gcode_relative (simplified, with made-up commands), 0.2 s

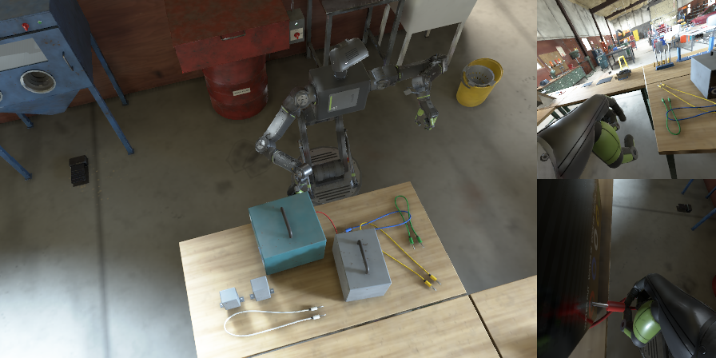R 473 -348 26, 44 28 -86, -38 -81 -46, 0, tips 14 36 105, 19 53 109, 7 45 62, -10 43 55, -22 42 50. L 400 301 335, 34 -24 -91, -91 -33 -26, 15, tips 17 -26 107, 17 -68 108, 6 -43 75, -10 -40 66, -21 -39 60. Base. Camera 1461 -650 2040, -50 8 -86, 25 97 -6

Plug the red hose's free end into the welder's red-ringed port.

T1 G91 G1 X0.8 Y-1.5 Z4.2 A0.0 B0.0 C0.0 S0.5
T2 G91 G1 X0.0 Y0.0 Z0.0 A0.0 B0.0 C0.0 S15.3
